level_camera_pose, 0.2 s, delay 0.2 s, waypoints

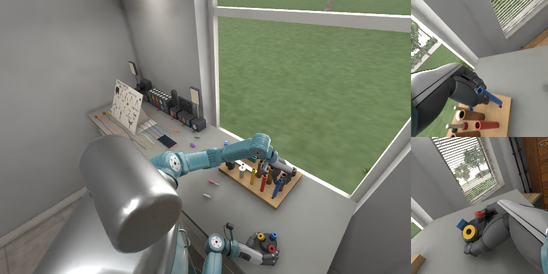R 197 845 309, 76 36 54, 58 -1 -82, 71, tips 15 3 125, 24 89 126, 6 89 125. L 270 688 495, -2 100 -4, -100 -3 -3, 9, tips 18 -35 125, 24 -60 126, 6 -59 125. Base. Camera 863, -4 65 76, 100 6 0
R549711327576536554558499418071t500500500i500500500m500500500 L567672374498600496400497497009t500500500i500500500m500500500 B500500500

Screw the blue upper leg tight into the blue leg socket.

R549711327577536553557500418047t501522498i499487499m500487498 L565670356486595473406478473000t500486495i498508498m500506497
